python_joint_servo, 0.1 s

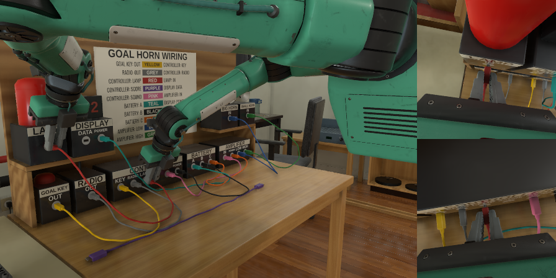R joints 88 -6 -117 68 -116 59 -91, 689 122 49, 50 0 -87, 1 -100 0, 11. L joints 101 62 -109 99 -107 57 -136, 685 400 200, 49 1 -87, 1 -100 0, 11. Torso joints 656. Base. Camera -100 724 359, 66 -72 -19, -74 -68 0
right.servo_j([1.528, -0.101, -2.049, 1.189, -2.016, 1.030, -1.593])
right.gripper.move(0.011)
left.servo_j([1.757, 1.077, -1.906, 1.721, -1.868, 0.993, -2.367])
left.gripper.move(0.011)
torso.move(0.656)
base.move(0.000, 0.000, 0.000)

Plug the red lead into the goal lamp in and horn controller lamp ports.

right.servo_j([1.520, -0.110, -2.048, 1.145, -2.015, 1.014, -1.620])
right.gripper.move(0.000)
left.servo_j([1.748, 1.057, -1.902, 1.688, -1.867, 0.975, -2.377])
left.gripper.move(0.000)
